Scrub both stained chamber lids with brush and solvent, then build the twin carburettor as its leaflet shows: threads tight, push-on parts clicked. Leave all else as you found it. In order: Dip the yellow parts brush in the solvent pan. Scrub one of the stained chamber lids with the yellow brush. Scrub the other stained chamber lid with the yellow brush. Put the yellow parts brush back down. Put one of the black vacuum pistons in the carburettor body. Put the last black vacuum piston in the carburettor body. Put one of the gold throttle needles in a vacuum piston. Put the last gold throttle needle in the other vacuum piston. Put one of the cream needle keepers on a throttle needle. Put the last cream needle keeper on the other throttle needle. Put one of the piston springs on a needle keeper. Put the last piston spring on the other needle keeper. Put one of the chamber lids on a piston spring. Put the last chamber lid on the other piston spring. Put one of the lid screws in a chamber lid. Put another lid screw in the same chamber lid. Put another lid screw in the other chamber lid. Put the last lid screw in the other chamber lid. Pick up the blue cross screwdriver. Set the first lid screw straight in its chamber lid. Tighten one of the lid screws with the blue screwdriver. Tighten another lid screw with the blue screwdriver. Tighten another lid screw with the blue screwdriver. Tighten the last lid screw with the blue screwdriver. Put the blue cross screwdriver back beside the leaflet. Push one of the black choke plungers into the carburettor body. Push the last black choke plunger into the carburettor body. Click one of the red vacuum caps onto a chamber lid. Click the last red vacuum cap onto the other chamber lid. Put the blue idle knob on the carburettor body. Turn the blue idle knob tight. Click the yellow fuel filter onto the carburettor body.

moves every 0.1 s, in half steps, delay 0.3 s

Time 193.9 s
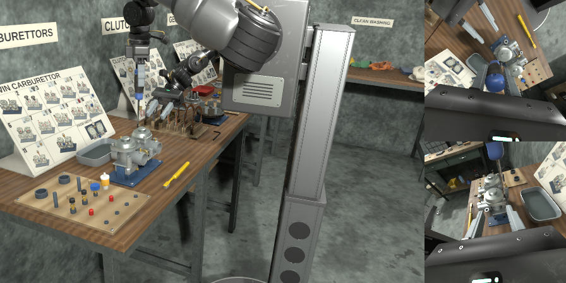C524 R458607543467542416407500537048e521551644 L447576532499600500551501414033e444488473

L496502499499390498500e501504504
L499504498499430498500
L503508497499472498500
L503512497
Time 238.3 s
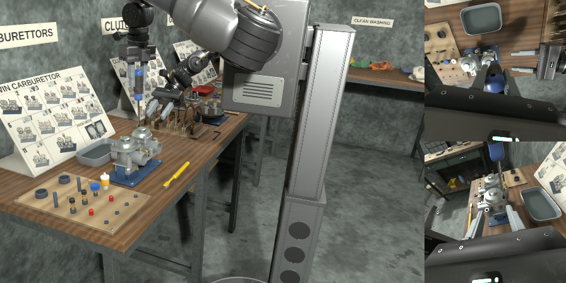C524 R458607543467542416407500537048e521551644 L445577532496600503568500573033e441491471

L502510501499600498500e505488497
L504512499500622500500e507482498
L504510499500622500500e509480498
L505510497498624499500e510482503
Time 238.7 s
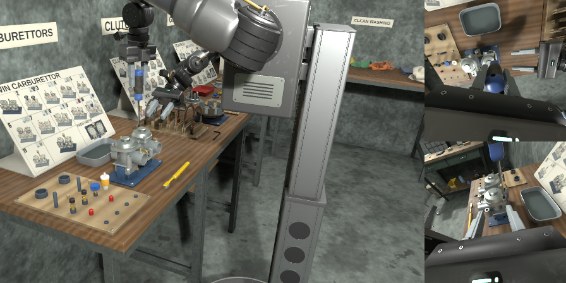C524 R458607543467542416407500537048e521551644 L445577532497600504583500555033e442490471

L505510497498622499500e512482508
L503510497498622499500e516480511
L503510497498624499500e519478514
L502510494498624499500e520478516
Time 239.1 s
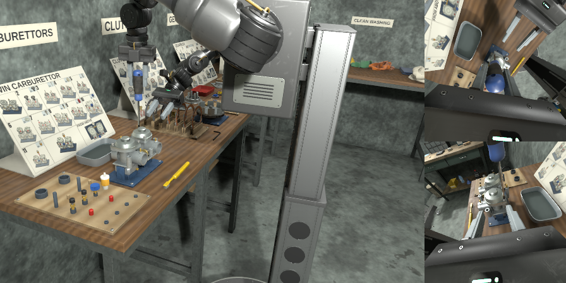C524 R458607543467542416407500537048e521551644 L446577532501600505596501471033e444485470

L502510494500626500500e522478517
L499510496500624500500e525478520
L499510496499624502500
L499510496499624502500e517492520
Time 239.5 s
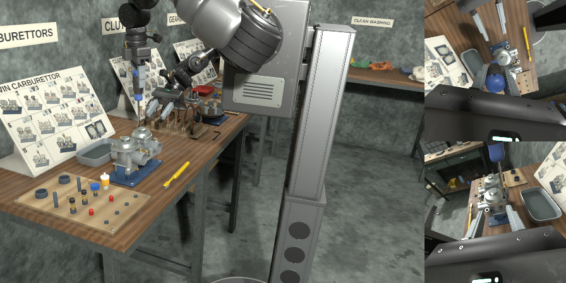C524 R458607543467542416407500537048e521551644 L447577531504600502537501407033e448479472

L497510497499624502500e508502515
L497510497500624500500e503506511
L495510496500624500500e504504509
L496510499500622500500e500506506
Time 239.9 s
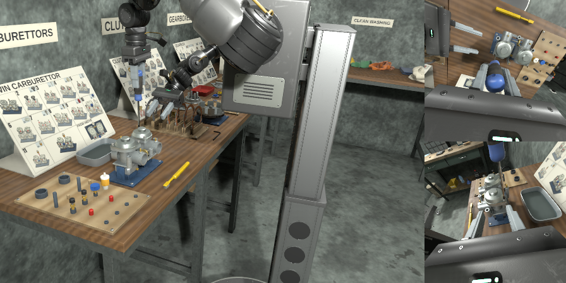C524 R458607543467542416407500537048e521551644 L447577530504600498451500413033e452476476

L496510501500624500500e498508506
L496510501500624500500e500504506
L496510501500626500500e499504502
L497510503500624500500e498502499
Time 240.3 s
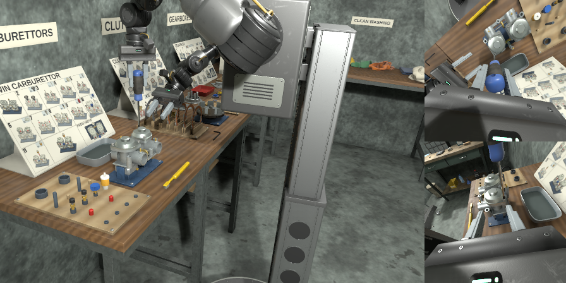C524 R458607543467542416407500537048e521551644 L446577530501600496402500483033e453476477

L497510503500624500500e498502499
L497510503501624498500e495502496
L499510504501624498500e497500495
L501510504501626498500
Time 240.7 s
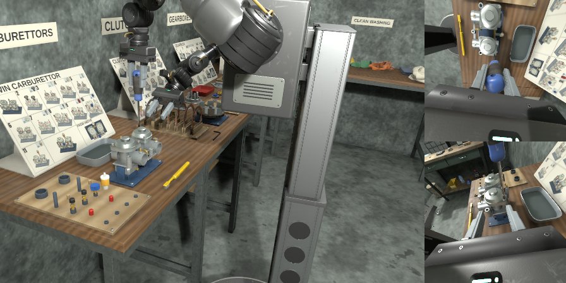C524 R458607543467542416407500537048e521551644 L445577530497600496425500566033e454475478

L501510502500616500500
L501510502500574500500
L502510501500530500500
hold
